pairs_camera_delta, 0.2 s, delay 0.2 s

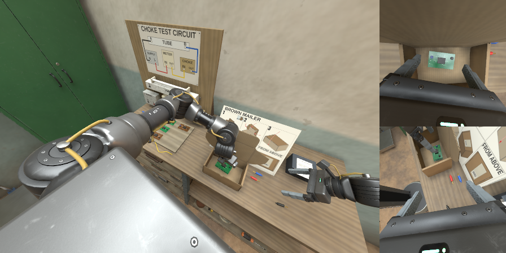R 424 235 541, -49 23 84, 65 -55 53, 110. L 206 189 723, 26 45 85, 71 51 -48, 103. Base. Camera 751, 0 -69 -72

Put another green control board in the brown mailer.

R: position x=+0 y=+0 z=+0 | L: position x=-71 y=-52 z=-12 rotation rx=-0.3 ry=+6.0 rz=+6.2 | base forward=+0 left=+0 turn_left=+0.0
